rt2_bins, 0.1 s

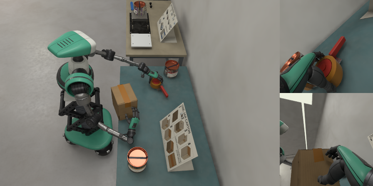R 387 -311 916, -17 99 -1, 63 12 77, 73, tips 15 3 124, 21 91 126, 4 91 125, -12 92 122, -27 91 109. L 687 59 813, 18 -7 -98, -94 30 -19, 96, tips 15 4 125, 22 -115 118, 4 -114 120, -13 -111 119, -28 -109 99. Base. Camera 265 -1183 2209, 14 62 -77, 98 -17 4

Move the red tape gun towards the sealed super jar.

0 128 128 128 128 128 128 62 128 128 128 128 128 128 128 128 128 128 128 128 128 128 128 131 132 126 128 129 131 20 128 128 128 128 128 128 128 128 128 128 128 128 128 128 128 128 128 128
